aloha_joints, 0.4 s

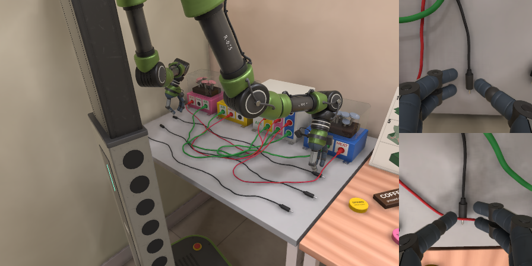R joints 4 14 65 -18 -111 -26, 485 -286 46, 6 -2 -100, 93 36 5, 21, tips 0 -19 145, 12 18 147, -12 19 147. L joints 43 1 83 -24 -111 -40, 300 485 54, 6 5 -100, -99 -11 -7, 21, tips 0 20 145, 12 -19 147, -12 -18 146. Torso joints 829. Base. Camera -267 -834 701, 41 77 -49, 86 -51 -10
[0.759, 0.010, 1.454, -0.421, -1.938, -0.694, 0.17, 0.000, 0.020, 0.145, 0.012, -0.019, 0.147, -0.012, -0.018, 0.146, 0.076, 0.247, 1.127, -0.316, -1.943, -0.454, 0.17, 0.000, -0.019, 0.145, 0.012, 0.018, 0.147, -0.012, 0.019, 0.147, 0.829, 0.000, 0.000, 0.000]

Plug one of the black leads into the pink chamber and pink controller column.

[0.791, 0.062, 1.340, -0.417, -1.919, -0.662, 0.17, 0.000, 0.020, 0.146, 0.012, -0.019, 0.147, -0.012, -0.019, 0.147, 0.085, 0.263, 1.082, -0.285, -1.937, -0.404, 0.17, 0.000, -0.020, 0.146, 0.012, 0.019, 0.147, -0.012, 0.019, 0.146, 0.829, 0.000, 0.000, 0.000]
